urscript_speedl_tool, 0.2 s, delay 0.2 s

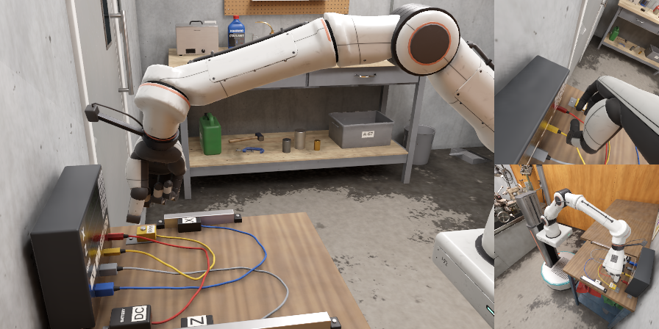R -223 463 779, -20 94 -29, -13 27 96, 12, tips 24 43 155, 25 91 157, 9 62 105, -14 58 91, -30 56 82. Base. Camera 547, 0 40 92, 100 0 0

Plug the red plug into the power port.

speedl(in_tool([-0.165, -0.102, -0.097, -0.32, 0.14, -0.13]), a=5)
rq_move(184)
set_thumb([-0.006, -0.012, 0.033])
set_index([-0.002, 0.019, 0.032])
set_middle([0.000, 0.000, 0.000])
set_ring([0.000, 0.000, 0.005])
set_little([0.003, -0.005, 0.002])
set_base([0.000, 0.000, 0.00])
